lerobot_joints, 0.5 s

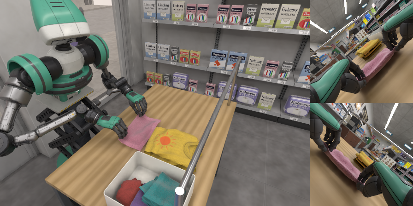R joints 29 54 -50 138 -6 -58 60, 465 -88 41, 42 13 -90, 86 27 44, 3, tips 16 39 123, 21 57 125, 4 57 124, -13 53 121, -27 55 109. L joints 2 23 -23 139 -2 -59 21, 460 80 46, 41 -13 -90, -86 27 -43, 3, tips 16 -38 124, 21 -56 125, 4 -56 125, -12 -51 121, -27 -53 109. Torso joints 172. Base. Camera 931 -614 666, -40 74 -55, 89 46 -2
{"right_j1.pos": 28.8, "right_j2.pos": 54.3, "right_j3.pos": -50.0, "right_j4.pos": 138.0, "right_j5.pos": -5.5, "right_j6.pos": -58.5, "right_j7.pos": 60.4, "right_grip.pos": 3, "right_thumb_x.pos": 15.9, "right_thumb_y.pos": 38.6, "right_thumb_z.pos": 123.2, "right_index_x.pos": 20.7, "right_index_y.pos": 56.5, "right_index_z.pos": 125.0, "right_middle_x.pos": 3.9, "right_middle_y.pos": 57.3, "right_middle_z.pos": 124.5, "right_ring_x.pos": -12.9, "right_ring_y.pos": 52.7, "right_ring_z.pos": 121.3, "right_little_x.pos": -27.0, "right_little_y.pos": 55.4, "right_little_z.pos": 109.4, "left_j1.pos": 2.1, "left_j2.pos": 22.9, "left_j3.pos": -23.4, "left_j4.pos": 138.9, "left_j5.pos": -2.1, "left_j6.pos": -58.9, "left_j7.pos": 20.9, "left_grip.pos": 3, "left_thumb_x.pos": 16.1, "left_thumb_y.pos": -38.1, "left_thumb_z.pos": 124.0, "left_index_x.pos": 20.7, "left_index_y.pos": -56.4, "left_index_z.pos": 125.2, "left_middle_x.pos": 4.3, "left_middle_y.pos": -56.0, "left_middle_z.pos": 124.6, "left_ring_x.pos": -12.3, "left_ring_y.pos": -51.3, "left_ring_z.pos": 121.5, "left_little_x.pos": -27.1, "left_little_y.pos": -53.2, "left_little_z.pos": 109.0, "t1.pos": 171.5, "forward.pos": 0.0, "left.pos": 0.0, "turn_left.pos": 0.0}

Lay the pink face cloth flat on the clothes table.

{"right_j1.pos": 28.2, "right_j2.pos": 54.8, "right_j3.pos": -51.0, "right_j4.pos": 138.6, "right_j5.pos": -3.1, "right_j6.pos": -59.9, "right_j7.pos": 59.0, "right_grip.pos": 0, "right_thumb_x.pos": 16.6, "right_thumb_y.pos": 46.9, "right_thumb_z.pos": 120.2, "right_index_x.pos": 20.4, "right_index_y.pos": 52.3, "right_index_z.pos": 123.7, "right_middle_x.pos": 4.0, "right_middle_y.pos": 55.4, "right_middle_z.pos": 123.8, "right_ring_x.pos": -12.9, "right_ring_y.pos": 52.6, "right_ring_z.pos": 121.4, "right_little_x.pos": -27.1, "right_little_y.pos": 55.3, "right_little_z.pos": 109.4, "left_j1.pos": 0.8, "left_j2.pos": 23.7, "left_j3.pos": -24.1, "left_j4.pos": 139.5, "left_j5.pos": -1.2, "left_j6.pos": -61.4, "left_j7.pos": 20.5, "left_grip.pos": 0, "left_thumb_x.pos": 16.0, "left_thumb_y.pos": -48.4, "left_thumb_z.pos": 120.5, "left_index_x.pos": 20.2, "left_index_y.pos": -51.1, "left_index_z.pos": 123.4, "left_middle_x.pos": 4.6, "left_middle_y.pos": -54.0, "left_middle_z.pos": 124.1, "left_ring_x.pos": -12.3, "left_ring_y.pos": -51.8, "left_ring_z.pos": 121.1, "left_little_x.pos": -27.1, "left_little_y.pos": -53.2, "left_little_z.pos": 109.0, "t1.pos": 171.5, "forward.pos": 0.0, "left.pos": 0.2, "turn_left.pos": 0.0}
